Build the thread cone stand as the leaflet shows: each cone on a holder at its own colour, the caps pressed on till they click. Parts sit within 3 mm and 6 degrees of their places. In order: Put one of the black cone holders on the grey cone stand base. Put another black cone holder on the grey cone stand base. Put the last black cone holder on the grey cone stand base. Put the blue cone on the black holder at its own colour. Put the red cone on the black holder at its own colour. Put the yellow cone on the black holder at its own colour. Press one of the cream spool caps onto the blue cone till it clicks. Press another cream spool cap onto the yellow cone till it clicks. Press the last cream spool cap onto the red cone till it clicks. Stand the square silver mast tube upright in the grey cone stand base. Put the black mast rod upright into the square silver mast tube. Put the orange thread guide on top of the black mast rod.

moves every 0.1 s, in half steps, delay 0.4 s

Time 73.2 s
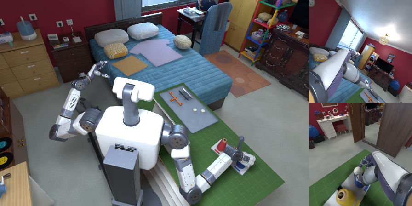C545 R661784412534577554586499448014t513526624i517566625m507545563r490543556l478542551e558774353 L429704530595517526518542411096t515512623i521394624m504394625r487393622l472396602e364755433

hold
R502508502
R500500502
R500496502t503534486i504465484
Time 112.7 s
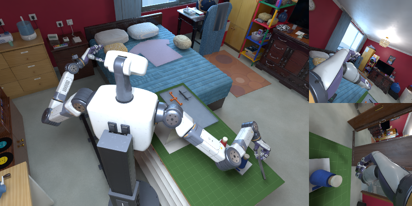C545 R674774405495587452599500489007t515534624i523555625m506556625r490540560l480537555e597717369 L421681543595517527518542411096t515512623i521394624m504394625r487393622l472396602e356732445

R498464502506498501500
R497430505515494504500
R493418509528488509500
R490426514541484513500
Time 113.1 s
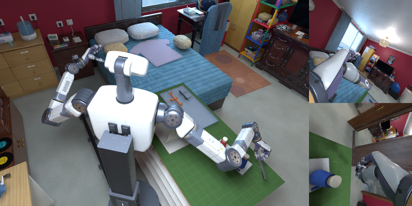C545 R674774404495588452599500489007t515534624i523555625m506556625r490540560l480537555e597717369 L421680543595517527518542411096t515512623i521394624m504394625r487393622l472396602e357732445

R488434522549482516500
R487442531551482516500
R485450541551482514500
R481458546551482514500e486522502
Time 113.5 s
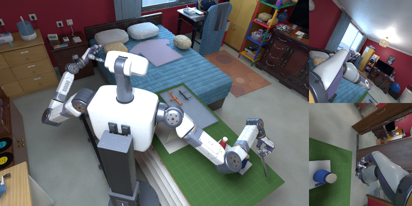C545 R673761406493593465600505496007t515534624i523555625m506556625r490540560l480537555e595716364 L421680543595517527518542411096t515512623i521394624m504394625r487393622l472396602e357732445

R478466550551482516500
R476476551549480516500
R475490555551480516500
R477506557549482516500
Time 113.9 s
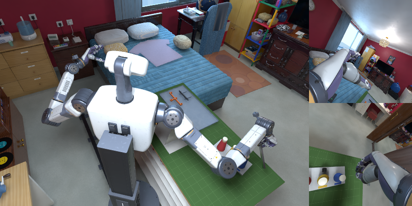C545 R670750415486599500598514513007t515534624i523555625m506556625r490540560l480537555e590720361 L421680543595517527518542411096t515512623i521394624m504394625r487393622l472396602e357732445

R480528552551482516500
R483546541551482514500
R487562529551482514500
R493572519549482516500
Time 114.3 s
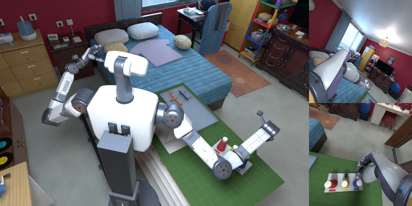C545 R664746427473591532593516532007t515534624i523555625m506556625r490540560l480537555e588726364 L421680543595517527518542411096t515512623i521394624m504394625r487393622l472396602e356732445

R498580511549482516500
R501582506547482514500
R501574504532488509500
R500560502515496504500
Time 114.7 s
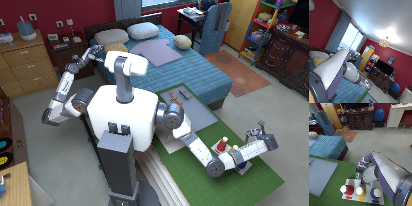C545 R660755436459571557586511549007t515534624i523555625m506556625r490540560l480537555e584736372 L421680543595517527518542411096t515512623i521394624m504394625r487393622l472396602e356732445

R498536498504498501500
hold
R500500498
hold
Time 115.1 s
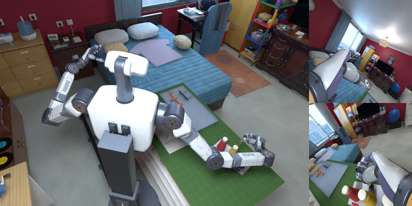C545 R660770438447549569580503560007t515534624i523555625m506556625r490540560l480537555e586738383 L422680543595517527518542411096t515512623i521394624m504394625r487393622l472396602e356732445

hold
hold
hold
R500500502
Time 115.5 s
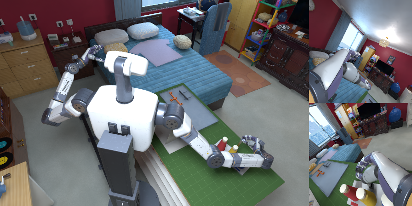C545 R660772438446548569580502561007t515534624i523555625m506556625r490540560l480537555e588737385 L421680543595517527518542411096t515512623i521394624m504394625r487393622l472396602e356732445

hold
hold
hold
R500502500500502498500
R500506500499502496500
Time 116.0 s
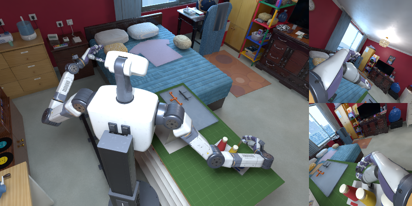C545 R660773438446548569580502561007t515534624i523555625m506556625r490540560l480537555e588737385 L421680543595517527518542411096t515512623i521394624m504394625r487393622l472396602e357732445

R500510500499502496500
R500510500
R500512500
R500512500
R500512500
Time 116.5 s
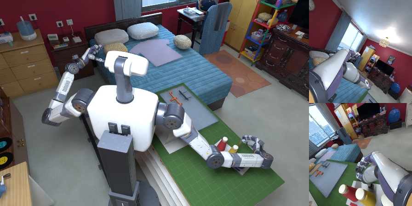C545 R660773438447549569580501560007t515534624i523555625m506556625r490540560l480537555e587738385 L421680543595517527518542411096t515512623i521394624m504394625r487393622l472396602e357732445

R500512500
R498512500
R498512500
R500512500
